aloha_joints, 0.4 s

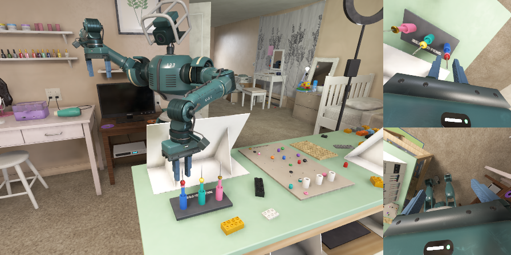R joints 138 43 -108 106 -53 97 -120, 377 -177 404, 0 0 -100, 0 -100 0, 110. L joints 92 40 -104 49 100 -81 -111, 595 394 143, 0 0 -100, 88 -48 0, 28. Torso joints 395. Base. Camera 1072 675 504, -83 -43 -35, -46 89 -1
[1.603, 0.707, -1.815, 0.861, 1.739, -1.420, -1.930, 0.26, 2.409, 0.750, -1.877, 1.854, -0.920, 1.689, -2.094, 1.00, 0.395, 0.000, 0.000, 0.000]

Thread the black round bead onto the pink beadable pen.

[1.708, 0.792, -1.783, 0.975, 1.717, -1.530, -1.863, 0.26, 2.410, 0.749, -1.877, 1.854, -0.920, 1.689, -2.093, 1.00, 0.395, 0.000, 0.000, 0.000]
